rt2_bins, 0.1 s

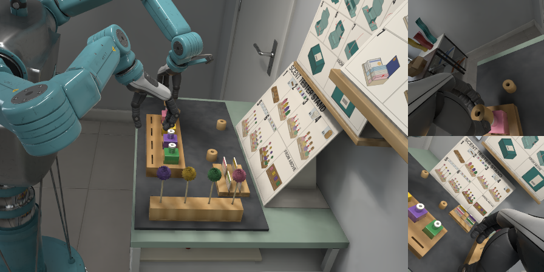R 420 -201 213, 0 0 -100, 100 6 0, 50, tips 15 14 124, 24 79 125, 7 79 125. L 482 115 125, 7 -10 -99, 53 -84 12, 24, tips 15 -27 125, 24 -65 126, 6 -66 125. Base. Camera 376 -1062 715, 17 84 -52, 98 -12 13

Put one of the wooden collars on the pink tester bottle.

0 128 128 128 128 128 128 121 128 128 128 128 128 128 128 128 128 127 127 125 128 132 128 230 128 128 128 128 128 128 128 128 128 128 128 128
